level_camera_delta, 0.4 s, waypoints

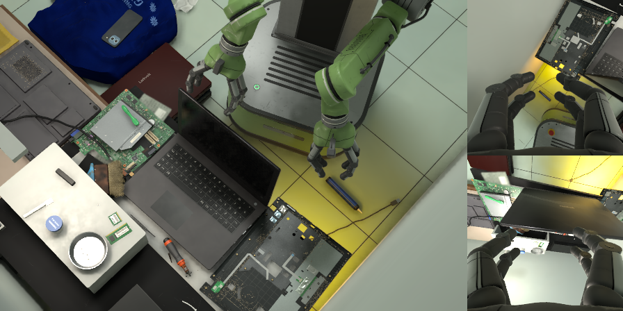R -6 1361 727, -27 89 -35, 84 5 -53, 90, tips 18 -53 146, 18 53 147, -18 53 147, -18 -53 146. L 285 1382 549, 12 90 -41, -96 21 17, 34, tips 18 25 147, 18 -25 147, -18 -25 147, -18 25 147. Camera 1671, 3 92 39, 100 -3 0

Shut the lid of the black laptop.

R549536490474511515501t500500500i500500500m500500500r500500500 L507541440470490515501i500500500m500500500r500500500
